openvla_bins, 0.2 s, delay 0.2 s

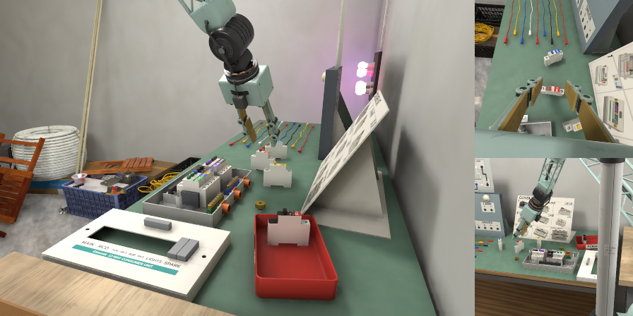R 80 -68 955, 28 64 72, 87 15 -47, 63. Base. Camera 1202, 0 -95 -31

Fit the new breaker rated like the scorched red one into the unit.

128 129 129 128 128 128 91 128 128 128
